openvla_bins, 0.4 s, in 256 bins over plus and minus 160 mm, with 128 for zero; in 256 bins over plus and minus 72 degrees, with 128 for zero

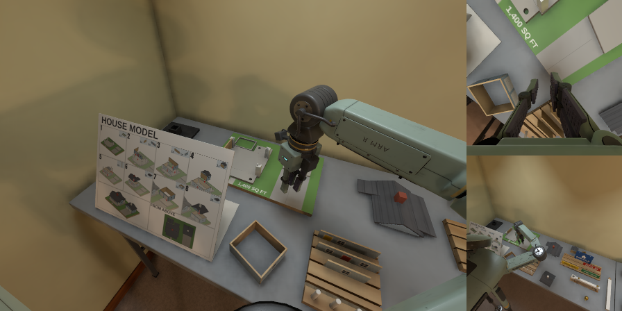R 158 82 565, 0 74 68, 88 -32 35, 22. Base. Camera 1318, 0 -74 -67

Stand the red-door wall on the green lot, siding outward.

181 175 80 128 103 106 47 128 128 128
